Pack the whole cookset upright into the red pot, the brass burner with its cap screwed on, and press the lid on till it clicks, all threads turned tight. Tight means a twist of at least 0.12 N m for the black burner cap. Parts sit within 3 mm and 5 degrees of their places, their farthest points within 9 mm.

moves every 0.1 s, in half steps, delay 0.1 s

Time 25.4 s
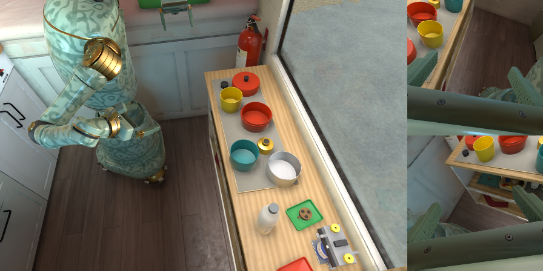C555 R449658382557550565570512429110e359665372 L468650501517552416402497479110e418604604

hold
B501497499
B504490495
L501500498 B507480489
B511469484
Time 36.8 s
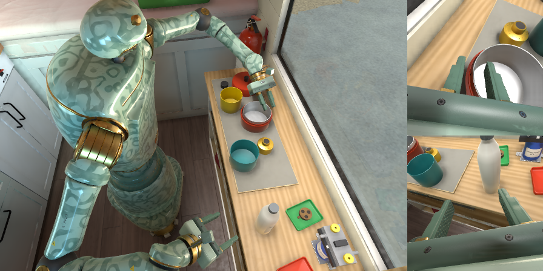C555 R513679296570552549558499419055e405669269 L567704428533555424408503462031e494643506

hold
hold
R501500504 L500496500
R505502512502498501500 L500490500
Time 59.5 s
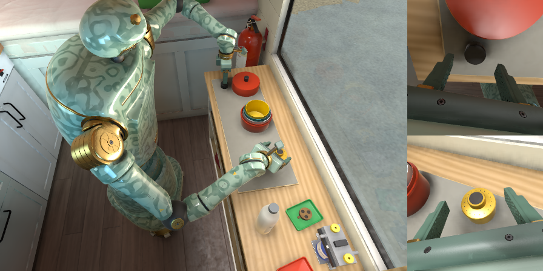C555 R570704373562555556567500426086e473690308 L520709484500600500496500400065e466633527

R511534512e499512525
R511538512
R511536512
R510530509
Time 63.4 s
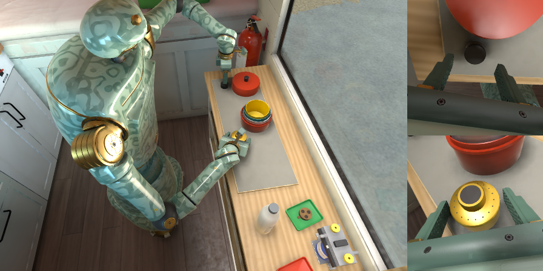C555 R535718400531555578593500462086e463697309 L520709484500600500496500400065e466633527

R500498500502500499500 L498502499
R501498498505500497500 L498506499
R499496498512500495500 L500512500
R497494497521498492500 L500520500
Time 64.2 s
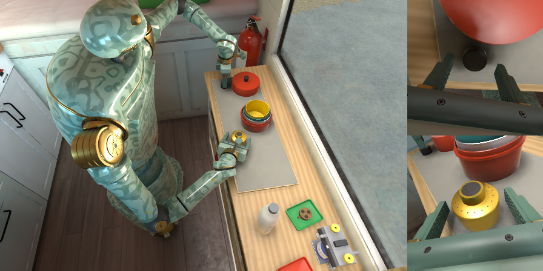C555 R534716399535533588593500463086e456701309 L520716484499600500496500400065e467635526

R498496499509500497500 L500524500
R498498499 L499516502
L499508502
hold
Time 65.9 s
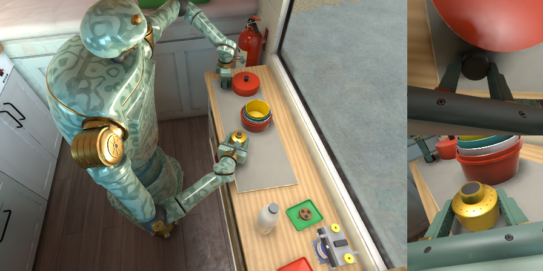C555 R534715399536526590593500463064e454702310 L520721484499600500496500400039e469637525

L501454484500494500500
L504442468500488500500
L507438450500482500500e524480491
L509446430500476500500e547480477
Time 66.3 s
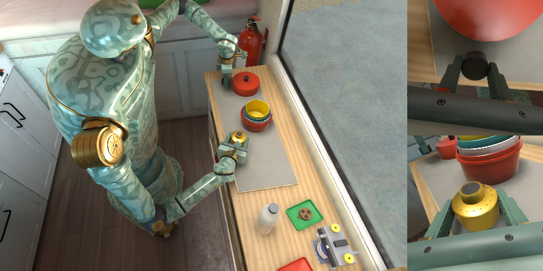C555 R534715399536526590593500463064e454702310 L521710479500600500503500400039e469635525

L512458414499470502500
L513468404499468502500
L514476400500466500500
L515478398498464499500
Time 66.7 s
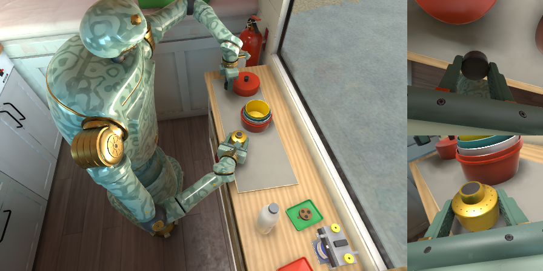C555 R534715399536526590593500463064e454702310 L523702460499600501525501403039e481632519

L515476398498464499500
L513476397498464499500
L513478397500464500500
L514482400500464500500
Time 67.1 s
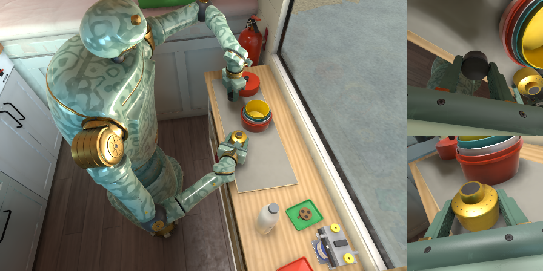C555 R534715399536526590593500463064e454702310 L526697438499600501550501414039e496632505

L514490400498466499500
L514502400498466499500
L513518402500466500500
L513530410501468498500
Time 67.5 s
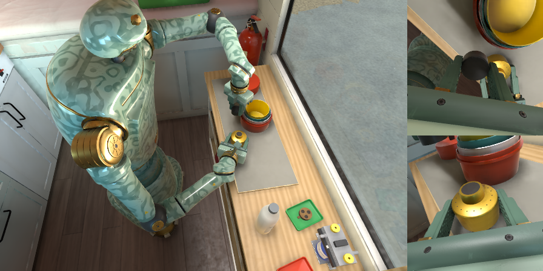C555 R534715399536526590593500463064e454702310 L529696416499600501571501430039e508635487

L511536422499472498500
L509532438498478499500
L506522460498486499500
L504512480499492498500
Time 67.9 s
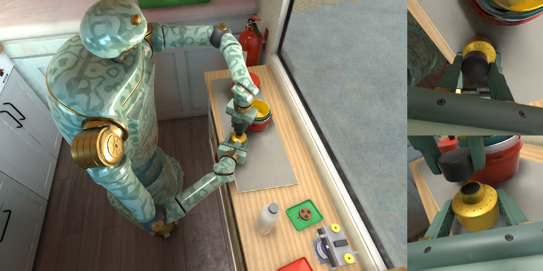C555 R534715399536526590593500463064e454702310 L531703400499600501583501445039e513641470

L502504492
hold
hold
hold
L499502502
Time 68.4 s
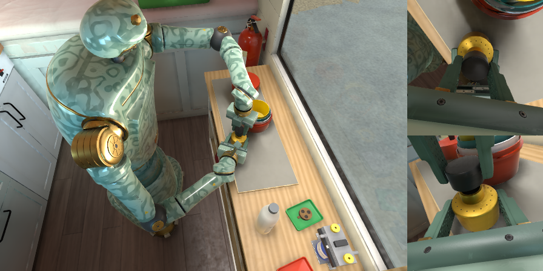C555 R534715399536526590593500463064e454702310 L531704398500600500584500446039e513642467

L499506502
L500510500
L500514500
L500516500
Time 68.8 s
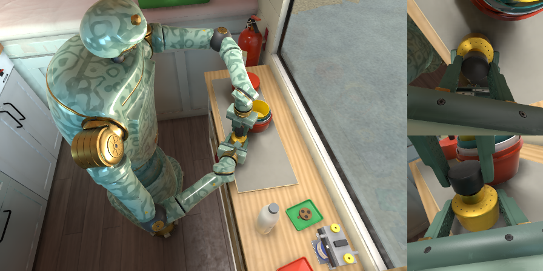C555 R534715399536526590593500463064e454702310 L532706398500600500584500446039e513643467

L498516499
L498512499
L500508500500506500500
L499502502500532500500
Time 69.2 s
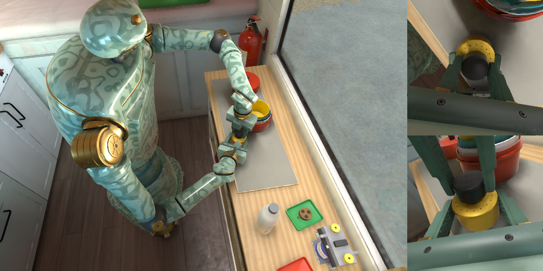C555 R534715399536526590593500463064e454702310 L532709398500600500584500446039e513645467

L500500500500564500500
L500500500500590500500
L500500500500604500500
L500500500500608500500
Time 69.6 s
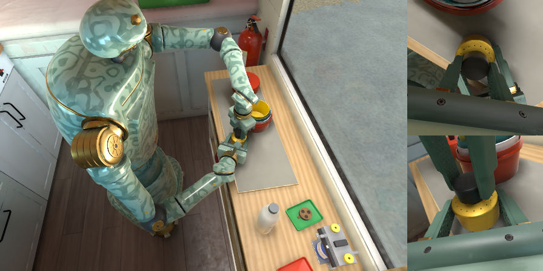C555 R534715399536526590593500463064e454702310 L532710398500600501545501411039e513642467

L500500500500610500500
L500500500500612500500
L500500500500612500500
L501500498500610500500
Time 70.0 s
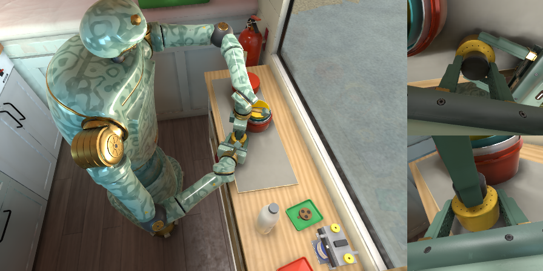C555 R534715399536526590593500463064e454702310 L531710399500600501465501407039e514637466

L501500498500610500500
L501500498500612500500
L501500498500612500500
L501500498500610500500
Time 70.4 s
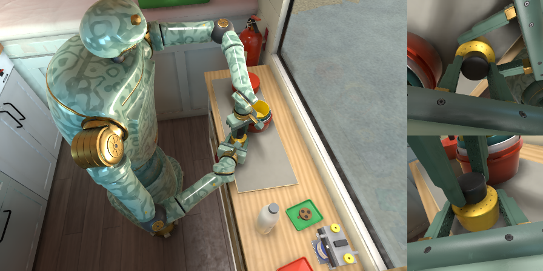C555 R534715399536526590593500463064e454702310 L532710399500600501407500464039e514632464

L499500498500610500500
L499500498500612500500
L499500498500612500500
L499500498500610500500
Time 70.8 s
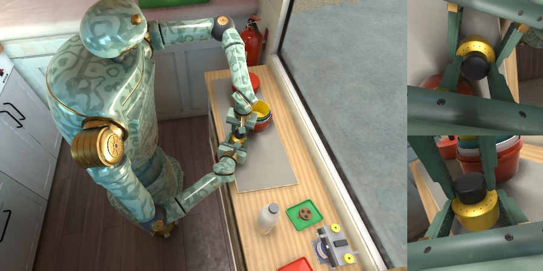C555 R534715398536526590593500463064e453702310 L532710399500600501410499544039e515628463

L499500498500612500500
L499500498500612500500
L499500498500612500500
L499500498500612500500
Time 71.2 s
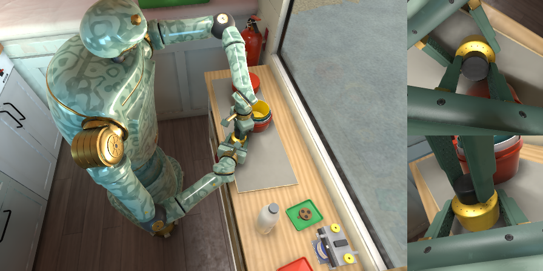C555 R534715398536526590593500463064e453702310 L532710399499600501472499596039e514625461

R500500500500500500500 L499500498500608500500
L499500498500598500500
L499500498500580500500
L499500498500546500500
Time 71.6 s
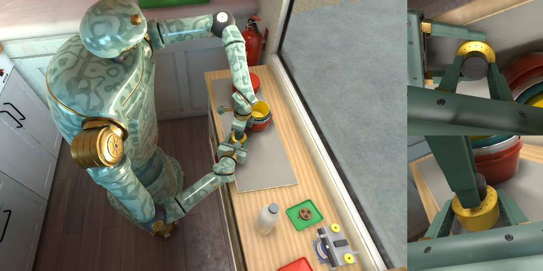C555 R534715398536526590593500463064e453702310 L532710399499600501546499589039e514623460

L499500498498516499500
hold
hold
L499500498500500500514
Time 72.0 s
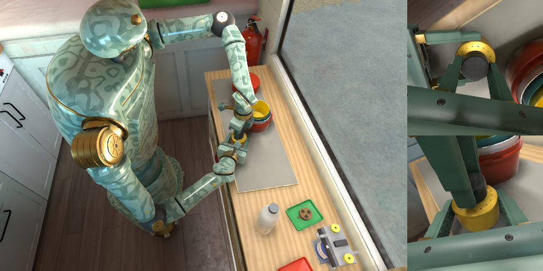C555 R534715398536526590593500463064e453702310 L532710399499600501558500581039e514622460

hold
hold
hold
L500498500501492498500
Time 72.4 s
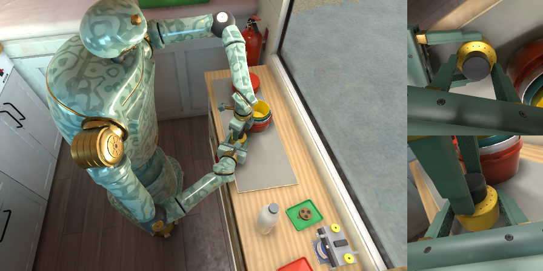C555 R534715398536526590593500463064e454702310 L531710398499600501558500581053e514622459

L500498500500464500500
L499498502500434500500
L499500502500410500500
L500500500498396499500
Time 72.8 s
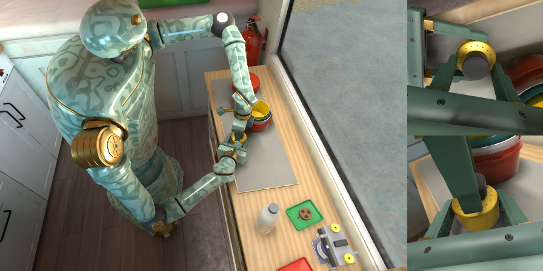C555 R534715398536526590593500463064e454702310 L532710399500600501527499596053e514623460

L500500500498390499500
L498500501500388500500
L499500502500388500500
L500498500500390500500
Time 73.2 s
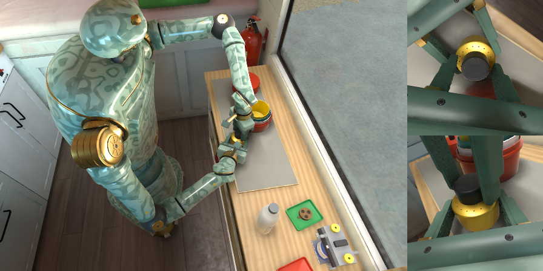C555 R534715398536526590593500463064e454702310 L532710399500600501448499585053e514625461

L498500499500390500500
L498500499500388500500
L500498500500388500500
L500498500500390500500
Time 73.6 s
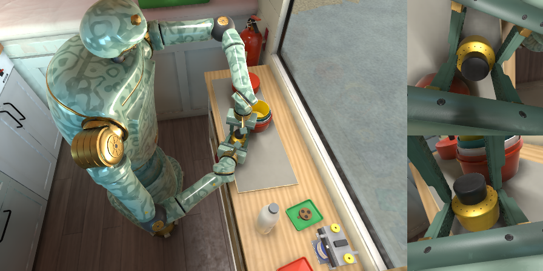C555 R534715398536526590593500463064e454702310 L532710399499600501402499518053e515628463

L499500502501390498500
L499500502501390498500
L498500499498388499500
L498500499498390499500
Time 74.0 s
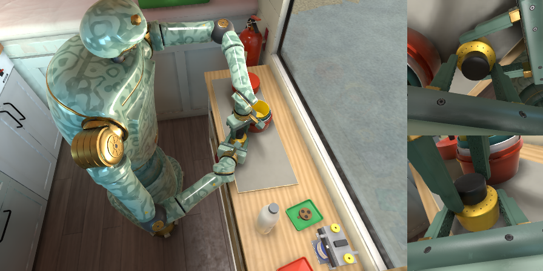C555 R534715398536526590593500463064e454702310 L532710399500600501420500440053e514632464

L498500501500390500500
L500498500500392500500
L500500500500400500500
L499500502500418500500
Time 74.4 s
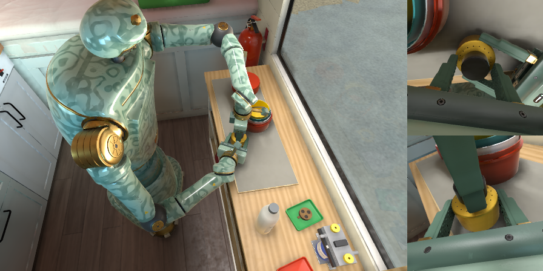C555 R534715398536526590593500463064e454702310 L532710399500600500489500401053e514637466

L499500502500452500500
hold
hold
hold
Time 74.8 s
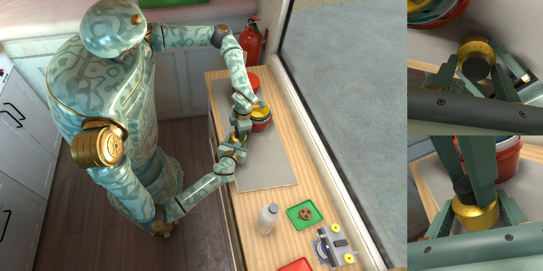C555 R534715398536526590593500463064e454702310 L532710399500600500519500402053e514639466

L498498499500500500460
L498498499500500500460
L500500500500500500460
L500500500500500500490
R500500500 L500500500500516500490
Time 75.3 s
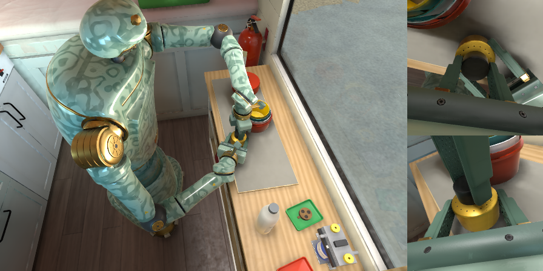C555 R534715399536526590593500463064e454702310 L531710399500600501519501402039e514639466

L500500500500544500490
L500500500500572500500
L500500500500592500500
L500500500500602500500
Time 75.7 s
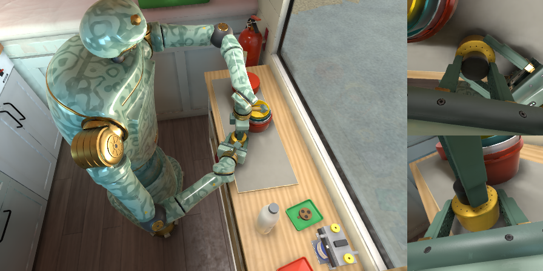C555 R534715399536526590593500463064e453702310 L531710399500600501489501401039e514637466

L500500500500606500500
L500500500500606500500
L500500500500608500500
L500500500500608500500
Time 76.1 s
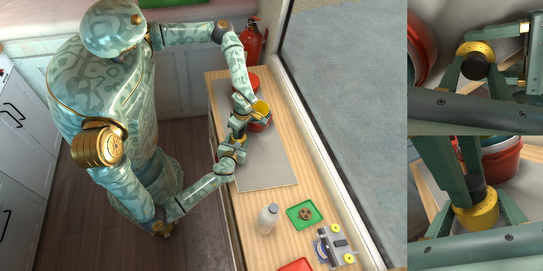C555 R534715399536526590593500463064e453702310 L531710399500600500422500437039e514633465

L500500500500608500500
L500500500500606500500
L500500500501606498500
L500500500501606498500
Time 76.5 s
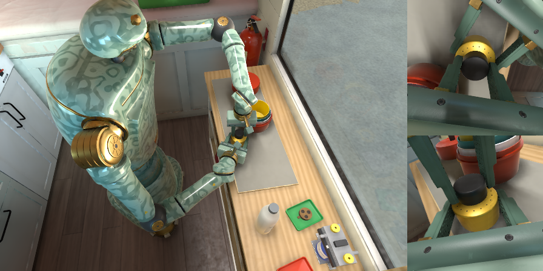C555 R534715399536526590593500463064e453702310 L531710399499600500401499513039e514629463

L501500498500606500500
L501500498500608500500
L501500498501608498500
L500500500501608498500
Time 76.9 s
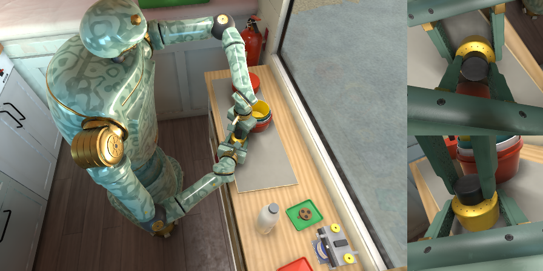C555 R534715399536526590593500463064e453702310 L531711399499600500440499580039e514626462

L500500500501606498500
L500500500501606498500
L500500500501608498500
L501500498501598498500
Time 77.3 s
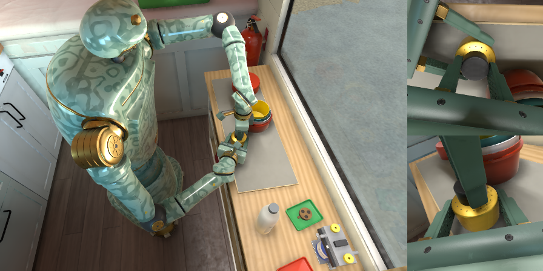C555 R534715399536526590593500463064e453702310 L531711399499600500516500599039e514623460

L501500498501584498500
L500500500500558500500
L500500500500526500500
hold
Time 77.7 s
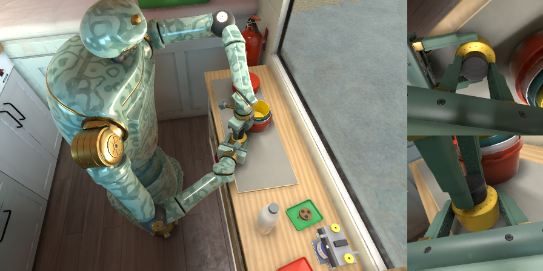C555 R534715399536526590593500463064e453702310 L531711399499600501570500571039e514622459

hold
L500498500501500498513
hold
L498500499
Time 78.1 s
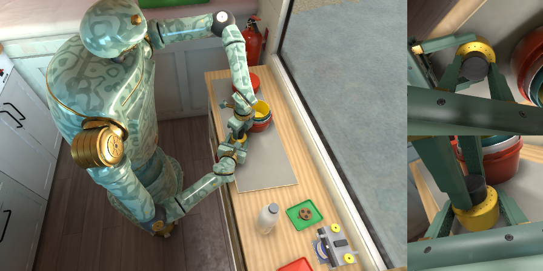C555 R534715399536526590593500463064e453702310 L532711399500600501572500569052e514621459

hold
L500500500500494500500
L500498500498470499500
L498498499498440499500
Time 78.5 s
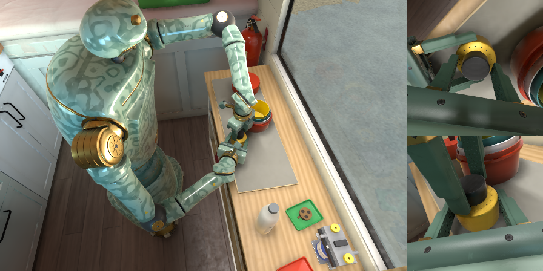C555 R534715399536526590593500463064e453702310 L532711399500600501571499570052e514621459

L498500501500414500500
L500500500499398502500
L500498500500392500500
L499498502500390500500
